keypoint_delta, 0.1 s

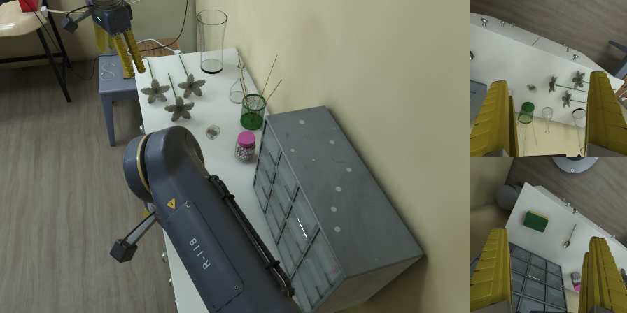R -67 577 257, 0 100 0, -69 0 73, 110. L -262 536 732, 0 100 0, -69 0 73, 110. Camera 851, 5 78 63, 100 -6 0

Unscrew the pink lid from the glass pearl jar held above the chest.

R500500500492500509508500491
